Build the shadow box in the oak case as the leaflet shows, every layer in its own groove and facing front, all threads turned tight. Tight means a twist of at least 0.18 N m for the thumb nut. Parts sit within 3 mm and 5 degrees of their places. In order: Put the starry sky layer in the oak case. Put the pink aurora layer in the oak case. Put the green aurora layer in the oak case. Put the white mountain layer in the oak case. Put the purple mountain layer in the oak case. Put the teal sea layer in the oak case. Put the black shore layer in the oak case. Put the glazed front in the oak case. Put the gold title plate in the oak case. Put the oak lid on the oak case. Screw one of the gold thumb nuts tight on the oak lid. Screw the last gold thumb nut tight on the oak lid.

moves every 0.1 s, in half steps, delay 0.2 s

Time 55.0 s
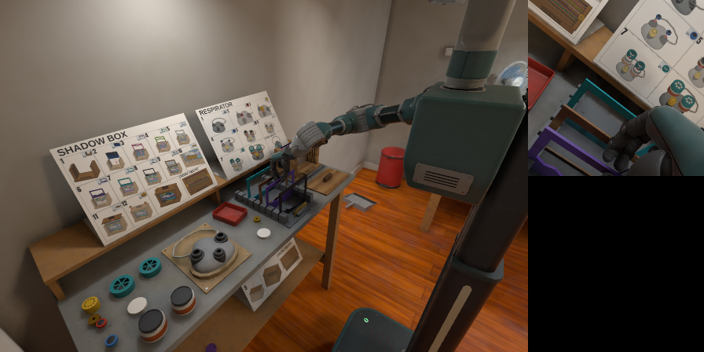C530 R512621455496600504424495565009t515535624i524559625m506558624r490540566l479539559e594579495

hold
Rt500502500i500499500m500500501
Rt500504500i500496500m500497501
Rm500497501
Rt500504500i500496500m500496500
Rt500504500i500496500m500496500
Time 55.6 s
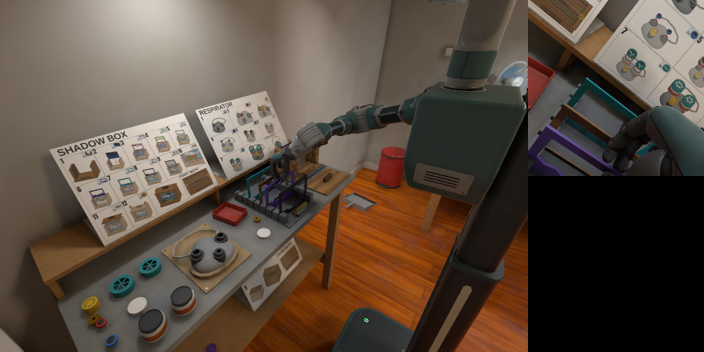C530 R512621456496600504424495565005t515537624i524558625m506556625r490540566l479539559e594580494

Rt500499500i500496500m500500499
Rt500503499i499500500m500498499
Rt500509497i499499499m499496498r500500499l500500499
Rt501515495i499496498m499494497r500500497l500500497
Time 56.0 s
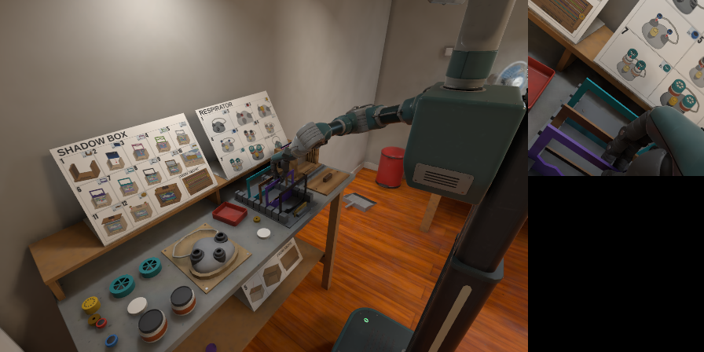C530 R512621456496600504424495565001t515538625i524553625m507554626r490540566l479539559e594580494

Rt501515495i499494498m499493497
R501496498r500500497l501501497
R501482498r500500497
R501464496i498494497m500492496r500500497l501501498
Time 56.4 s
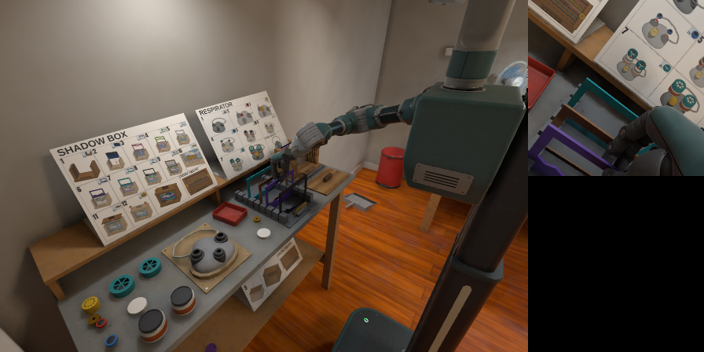C530 R512621456496600504424495565000t515540624i524554625m506553625r490540563l479539557e594580494

R499442496r500500497l500500498
R499426496e486452512
R499406496r500501497l500500498e483432514
R501394496e482424512
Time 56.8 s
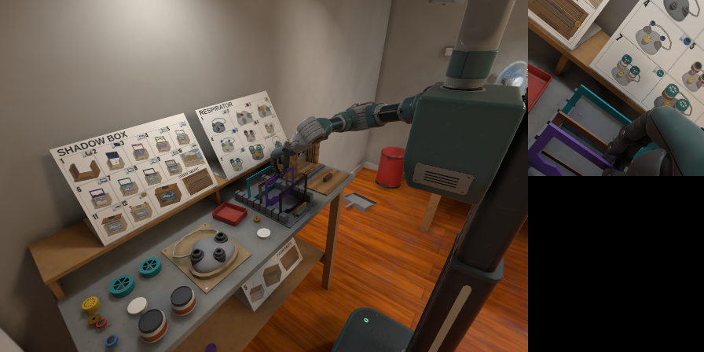C530 R512615456496600504424495565000t515540624i523553625m507553625r490540560l479540554e593576495

R501388496500500500500e487410513
R503392503i499494498r499501499l500501499e495416512
R511406528
R524430556500500500500
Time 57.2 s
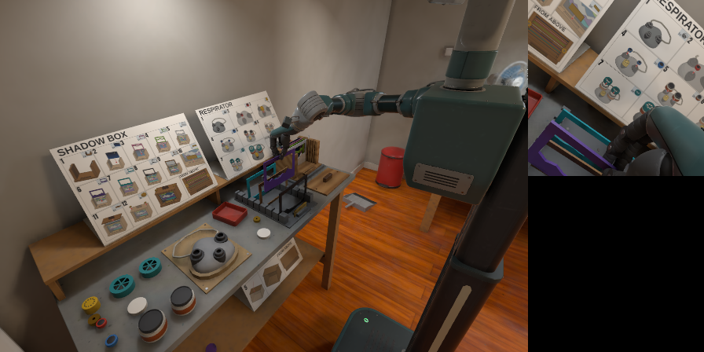C530 R512595456496600504424494565000t515540624i523554625m507553625r490541557l479540552e589561498

R532460583r500501499l500501499
R538484596
R539498602500500502500
R538502600
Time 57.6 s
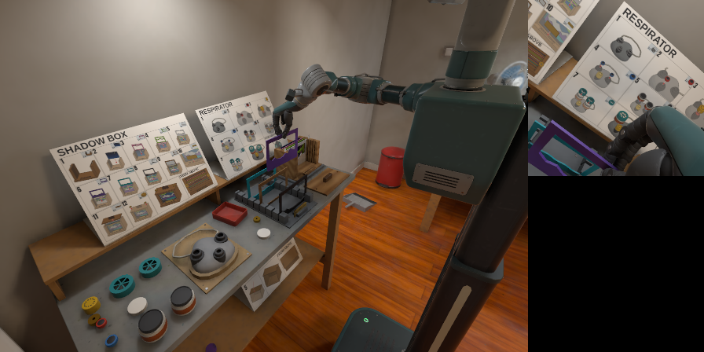C530 R516580466496600504424494565000t515540624i523554625m507553625r490542556l478542551e597552503

R537500600
R537500600e581518513
R538500600502500501500
R538502600
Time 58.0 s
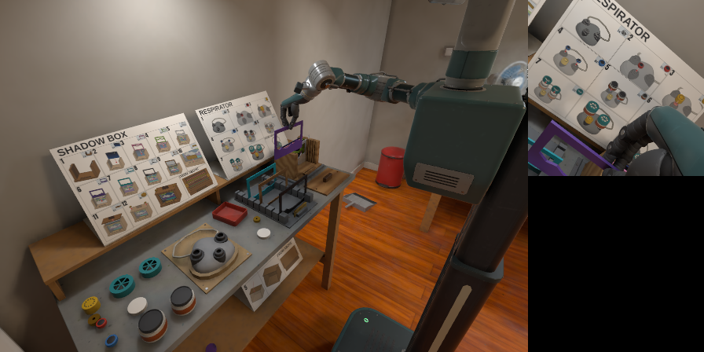C530 R523580487495600504424494565000t515540624i523554625m507553625r490542556l478542551e616552508

R538498596
R536500588
R530500573
R522500558
